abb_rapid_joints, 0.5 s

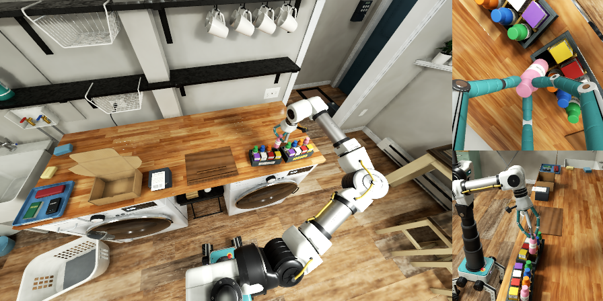R joints 135 61 -121 78 -84 87 81, 609 -463 1236, 31 -14 -94, -32 92 -24, 18, tips 0 -17 198, 11 7 198, -15 8 199. Torso joints 419. Camera 58 -24 1935, 59 -10 -80, -18 -98 -1
MoveAbsJ [134.7,61.4,-121.2,78.0,-84.4,86.6,81.2], vmax, fine, tool0;
g_MoveTo 18.5;
Set_thumb [0.0,-17.0,198.4];
Set_index [10.9,7.0,198.4];
Set_middle [-14.8,8.3,198.8];
Set_torso [418.6];

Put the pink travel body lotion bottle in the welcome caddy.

MoveAbsJ [129.7,64.4,-121.9,82.6,-87.0,80.9,83.9], vmax, fine, tool0;
g_MoveTo 3.8;
Set_thumb [-1.0,-2.2,193.2];
Set_index [0.7,1.8,195.0];
Set_middle [3.6,-7.3,189.8];
